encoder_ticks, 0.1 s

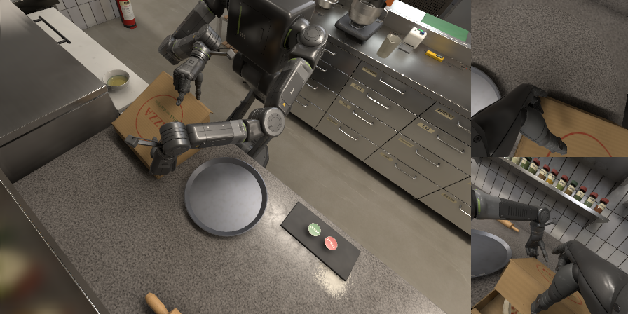R joints 49 12 -58 127 3 -90 57, 431 61 195, 43 28 -86, 84 23 49, 75, tips 16 -16 122, 15 105 124, 6 43 74, -10 41 66, -22 39 60. L joints 66 18 -43 54 61 -86 81, 627 110 86, -17 -76 -63, -55 -46 70, 73, tips 15 12 123, 16 -107 123, 6 -44 74, -10 -41 66, -21 -39 60. Torso joints 338. Base. Camera 756 532 765, -43 -30 -85, -71 69 12
2606,2188,1388,3498,2083,1022,2692,75,16,-16,122,15,105,124,6,43,74,-10,41,66,-22,39,60,2798,2249,1561,2666,2741,1072,2966,73,15,12,123,16,-107,123,6,-44,74,-10,-41,66,-21,-39,60,338,0,0,2048

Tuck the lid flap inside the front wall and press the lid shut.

2580,2196,1378,3477,2078,1049,2695,61,15,-10,124,15,105,124,6,43,74,-10,41,66,-21,39,60,2799,2248,1561,2664,2742,1071,2967,71,15,13,123,14,-103,124,6,-44,74,-10,-41,66,-21,-39,60,338,0,0,2048
